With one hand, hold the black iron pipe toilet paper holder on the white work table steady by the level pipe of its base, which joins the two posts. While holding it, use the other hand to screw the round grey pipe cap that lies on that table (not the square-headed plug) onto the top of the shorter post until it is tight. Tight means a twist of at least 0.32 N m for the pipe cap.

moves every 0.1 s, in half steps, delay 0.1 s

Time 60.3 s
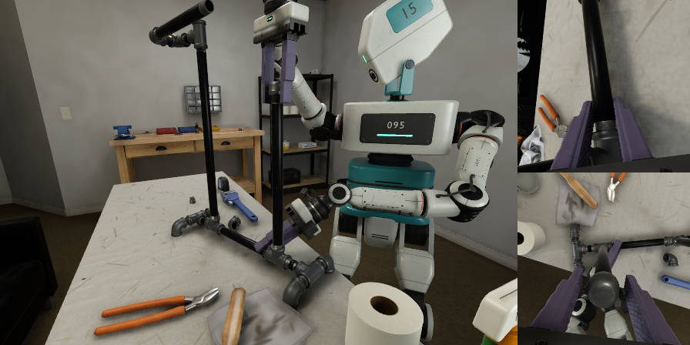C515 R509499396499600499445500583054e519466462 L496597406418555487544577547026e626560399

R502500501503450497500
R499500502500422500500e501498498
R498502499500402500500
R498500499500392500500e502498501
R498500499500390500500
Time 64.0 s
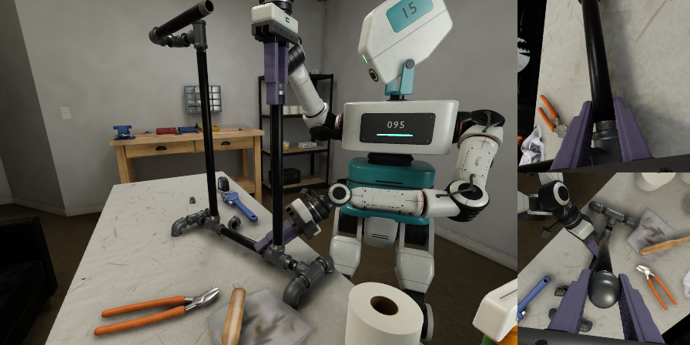C515 R509499396500600500434500425035e522464462 L496597406418555487544577547026e626560399

R500500500500608500500
R498500499500608500500
R498500499500610500500e498502499
R498500499500610500500
R498500499500610500500e497502500
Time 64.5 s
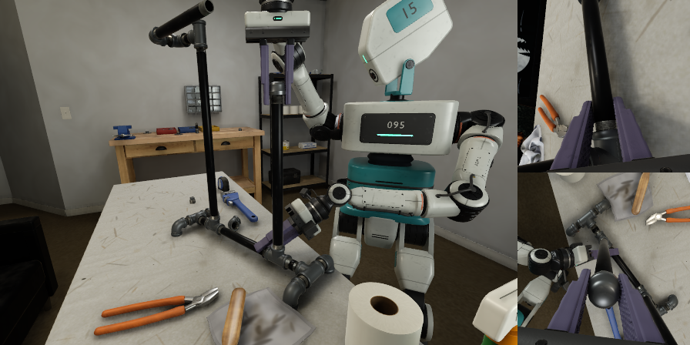C515 R509499396500600500402500519035e522464462 L496597406418555487544577547026e626560399

R498500499500610500500
R498500499500610500500e500502500
R498500499500610500500
R498500499500608500500
R498500499500608500500e499500502
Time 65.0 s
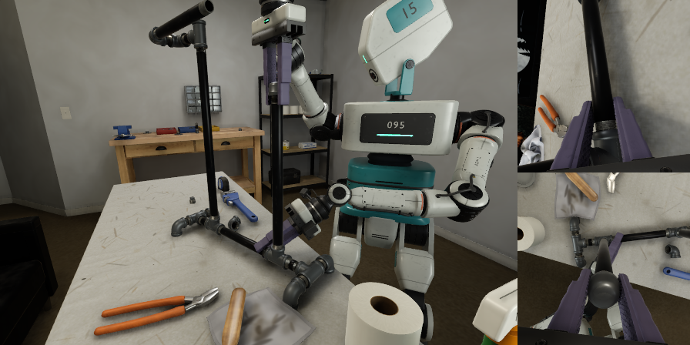C515 R509499396500600500457500590035e522464462 L496597406418555487544577547026e626560399

R498500499500610500500
R498500499500610500500e497504500
R498500499500610500500
R498500499500610500500e500502500
R500500500500608500500
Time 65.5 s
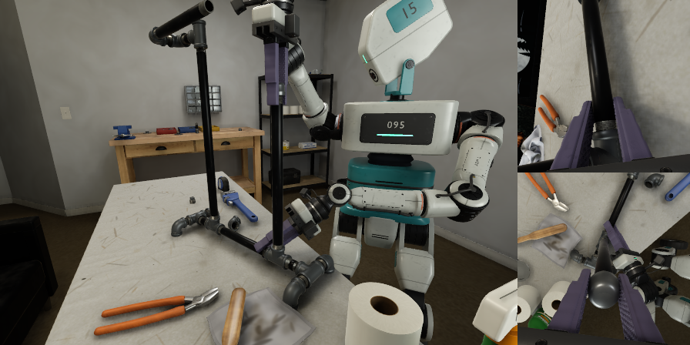C515 R509499396500600500556500583035e522464462 L496597406418555487544577547026e626560399

R499500502500606500511
R500500500500590500500
R500500500500566500500
R500500500500536500500
hold
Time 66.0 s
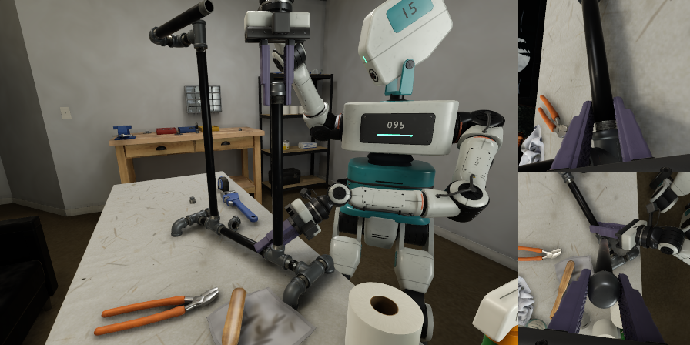C515 R509499396500600500600500507045e524463463 L496597406418555487544577547026e626560399

hold
hold
hold
R499500502500474500500
R499500502500446500500
R500502500500420500500
